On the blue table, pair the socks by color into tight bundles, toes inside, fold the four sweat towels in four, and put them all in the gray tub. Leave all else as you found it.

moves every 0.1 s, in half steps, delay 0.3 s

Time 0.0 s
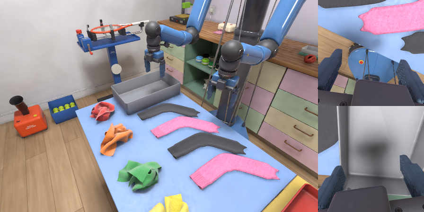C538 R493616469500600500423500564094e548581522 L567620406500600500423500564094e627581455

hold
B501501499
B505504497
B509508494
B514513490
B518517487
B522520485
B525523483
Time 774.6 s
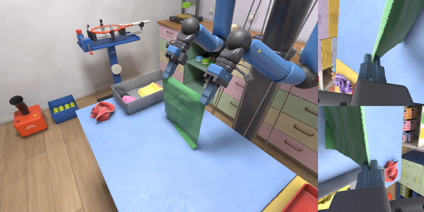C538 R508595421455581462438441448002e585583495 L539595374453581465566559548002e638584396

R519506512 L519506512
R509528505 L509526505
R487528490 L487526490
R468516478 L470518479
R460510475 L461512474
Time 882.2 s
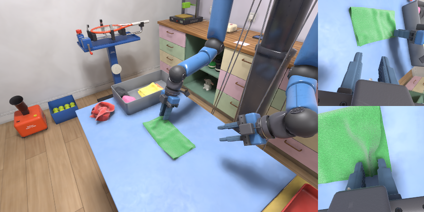C538 R503647415472594482447500585031e574584484 L553618357433561542494440579030e637584398

R502468474505498491500
R504468467507496490507
R504468465507496490500
R502470466507498490508
R502474469507498490500
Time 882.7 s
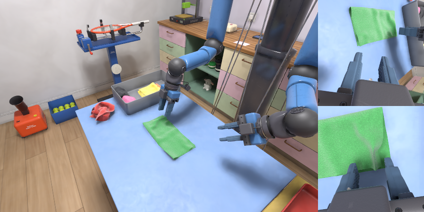C538 R504637410477596486445500584052e569584478 L553618357433561542494440579030e637584398

R504480476505498491500
R501488487
R500496497500500497500
hold
hold
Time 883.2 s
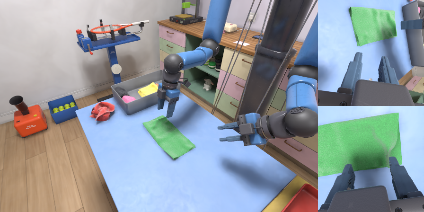C538 R504631402485598491444499583060e563582470 L553618357433561542494440579030e637584398

R503512506503500497500
R506524508506500494500
R507530510505500491500
R509534511507500490500
R507536513507500490500
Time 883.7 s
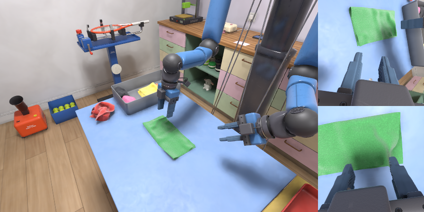C538 R505633403488599492444500583060e562582469 L553618357433561542494440579030e637584398

R507536513505500489500
R506536511505500491500
R504536510504500493500
R502532507503500494500
R499528504
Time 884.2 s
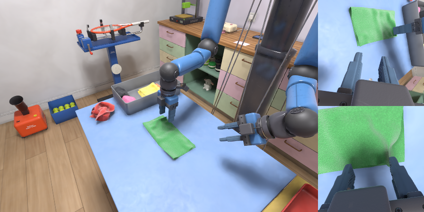C538 R507643407498600498444500583060e561581468 L553618357433561542494440579030e637584398

R499524504
R499520504
R500512503
hold
hold
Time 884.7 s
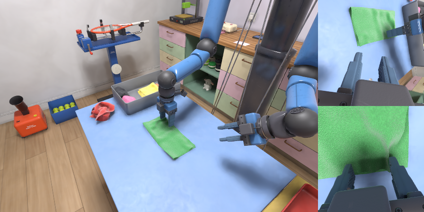C538 R507651408500600500444500583060e559581467 L553618357433561542494440579030e637584398

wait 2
R500500500
R500502500
R500504500
hold
R500502500
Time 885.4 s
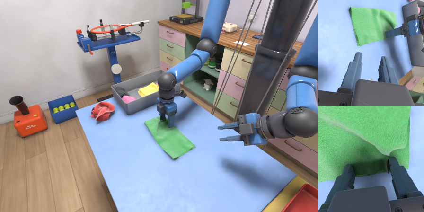C538 R507652408500600500444500583060e559581467 L553618357433561542494440579030e637584398

R500504500
hold
R500504500
hold
hold
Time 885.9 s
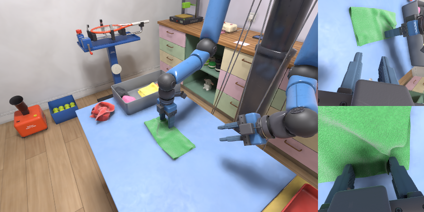C538 R507653408500600500444500583060e559581467 L553618357433561542494440579030e637584398

hold
R500490500
R500478497
R500472494
R500466492
R500464486499502501500
R500464477499502504500
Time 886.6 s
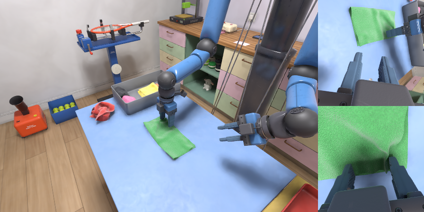C538 R507649407500600500444500583060e559581467 L553618357433561542494440579030e637584398

R499464466
R501464459497500503500
R501468459496502504500
R499470460497502506503
R499474466
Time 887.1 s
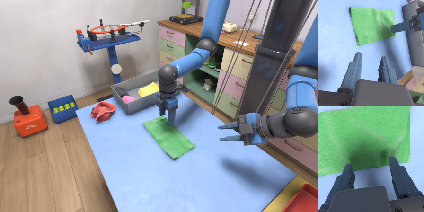C538 R507638399497600498445500584060e558580464 L553618357433561542494440579030e637584398

R500480475499500501500
R500488486
hold
hold
hold
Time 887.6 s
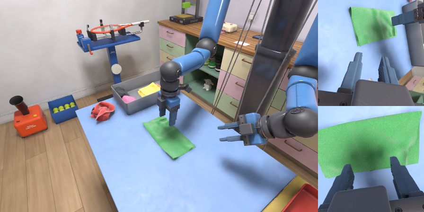C538 R507632392494600497445500584063e557578459 L553618357433561542494440579030e637584398

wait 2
R498510493
R497524486501500496504
R495532482503500494500
R495536482503500494507
R497536483503500494500
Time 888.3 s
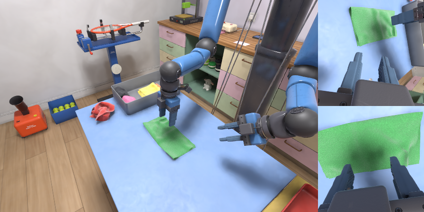C538 R506635390496600497445500584063e555577457 L553618357433561542494440579030e637584398

R497536486503500497500
R500536492
R500534497500500500500
R501532501
R500526500
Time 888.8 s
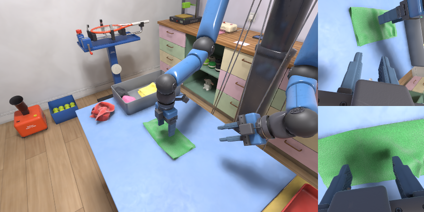C538 R505646386500600500446500584070e551574451 L553618357433561542494440579030e637584398

R500514500
hold
hold
hold
R500502500
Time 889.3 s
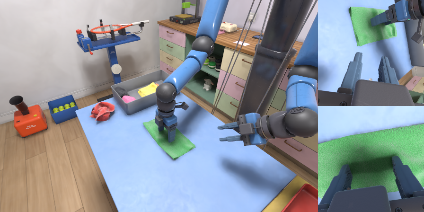C538 R506651386500600500446500584070e550573450 L553618357433561542494440579030e637584398

R500504500
R500504500
R500504500
R500504500
R500504500
hold
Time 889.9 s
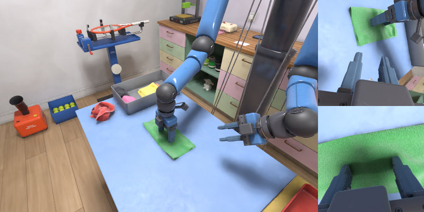C538 R505652386500600500446500584070e550573450 L553618357433561542494440579030e637584398

R501502501
R501504501
R500506500
R500506500500500500494
hold
R501506501500500500490
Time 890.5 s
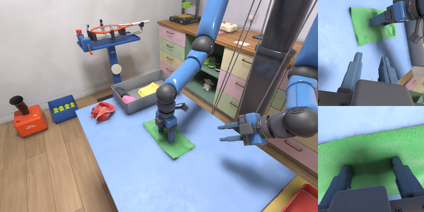C538 R505653386500600500446500584070e550573449 L553618357433561542494440580030e637584398

hold
R501506501501500499492
hold
R500506503500500500494
hold
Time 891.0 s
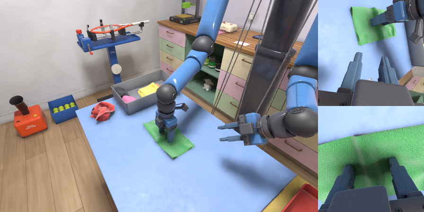C538 R505653386499600500446500584054e550573449 L553618357433561542494440579030e637584398

R501506501500500500494
hold
R501506501500500500494
hold
R500506503501500499494
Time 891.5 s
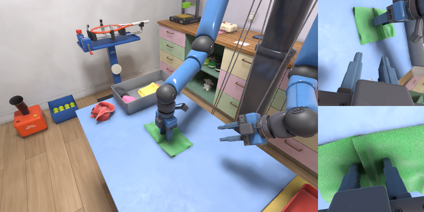C538 R505653386499600500446500584041e550573449 L553618357433561542494440579030e637584398

hold
R501506501500500500494
hold
R500508503500500500494
hold
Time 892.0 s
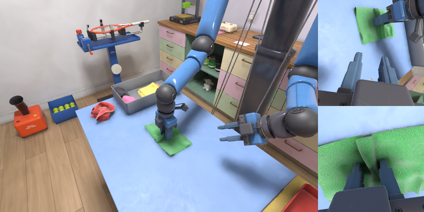C538 R505653386500600500446500584023e550573449 L553618357433561542494440579030e637584398

R503506503500500500494
hold
R501508501501500499495
hold
R501508504500500500495
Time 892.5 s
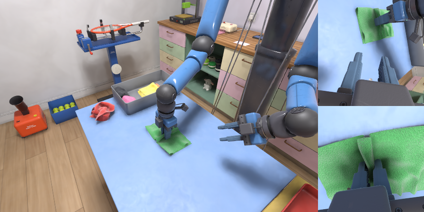C538 R505653386499600499446500584013e550573449 L553618357433561542494440579030e637584398

R500508503500500500495
hold
R503508503
hold
hold
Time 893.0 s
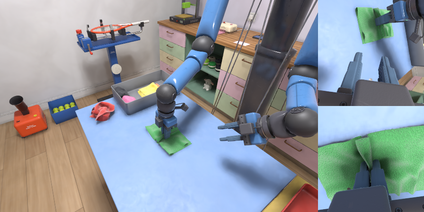C538 R505653386499600499446500584007e550573449 L553618357433561542494440580030e637584398

R500500500500500500500
hold
hold
hold
hold
hold
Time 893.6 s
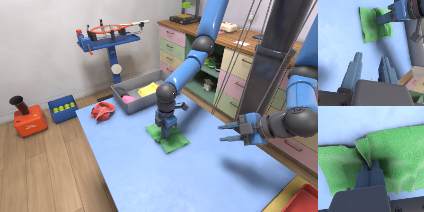C538 R505652386499600499446500584004e550573450 L553618357433561542494440579030e637584398

R500500500500500500490
hold
hold
hold
R500500500500500500510
hold
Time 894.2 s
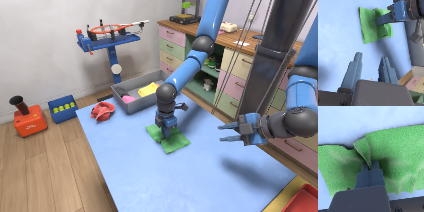C538 R505652386499600499446501584003e550573450 L553618357433561542494440579030e637584398

hold
hold
R500500500500500500497
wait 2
R500500500500500500509
hold
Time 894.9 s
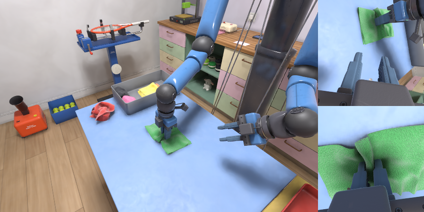C538 R505652386499600499445501584012e550573450 L553618357433561542494440579030e637584398

hold
R501502501501500499500
R503504503
R501500504501500499500
R501496504
R501496501501500499500
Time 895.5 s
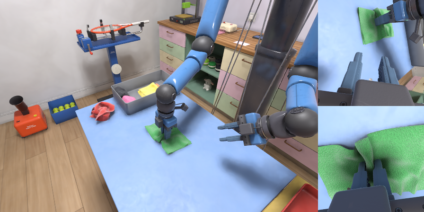C538 R505653386500600499445500584012e550573449 L553618357433561542494440579030e637584398

R500494500
R500496500
hold
hold
hold
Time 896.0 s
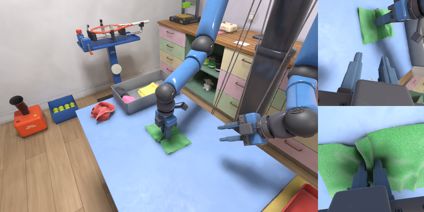C538 R506652386501600500445500584013e550573449 L553618357433561542494440579030e637584398

R500500500501500501494
R500500500501500501494
R500498500500500500494
hold
hold
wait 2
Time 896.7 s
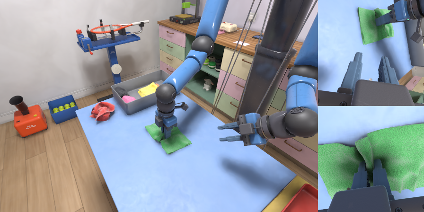C538 R505652386500600501446499584004e550573449 L553618357433561542494440579030e637584398

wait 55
R500492500
R501482501
R500474500
R500472500
R500470500
R500468500
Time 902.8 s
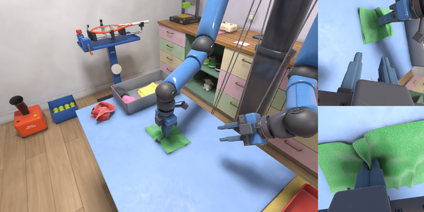C538 R506649387500600501446499584004e551573450 L553618357433561542494440579030e637584398

R500470500
R500472500
R500474500497500500500
R500478500
R501488501500500500500
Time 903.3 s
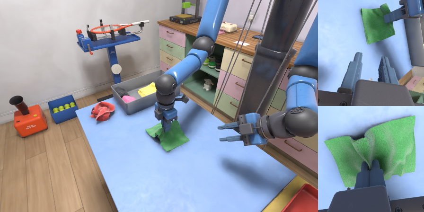C538 R505640386500600501446500584004e551574451 L553618357433561542494440579030e637584398

hold
hold
hold
hold
R500498500
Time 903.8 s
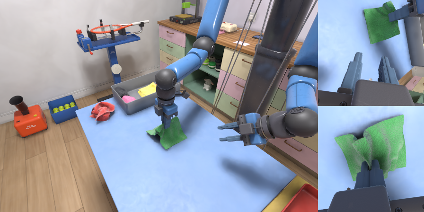C538 R506637386500600500445500584004e552574452 L553618357433561542494440579030e637584398

R501486504500502500500
R503470508497504500500
R504460513494506500500
R504454513494508500500
R505450515496510501500
R505448515494510500500
R505450515494510500500
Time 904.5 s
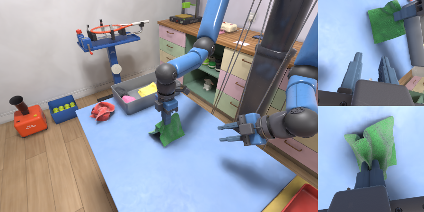C538 R506630388500600497449503586004e553576455 L553618357433561542494440579030e637584398

R502452516494510500500
R500460517494512500500
R499468518494514500500
R495470520494516500500
R492472523496518501500
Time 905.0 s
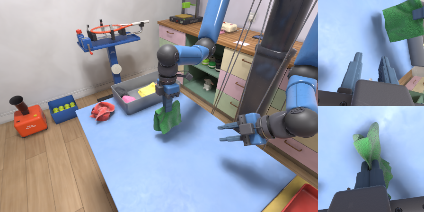C538 R507615393498600491458508591004e555578459 L553618357433561542494440579030e637584398

R491474527496520501500
R488474530496522501500
R486474531494524503500
R484476534493526502500
R482478536493526502500
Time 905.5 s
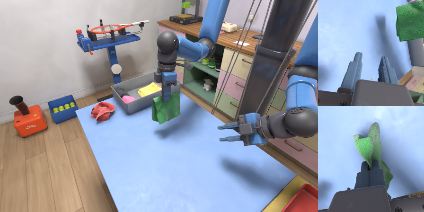C538 R505607400495599486476512596004e556579464 L553618357433561542494440579030e637584398

R481478537494526503500
R480480539494528503500
R480482539493528502500
R480486539493528502500
R478488540494528503500
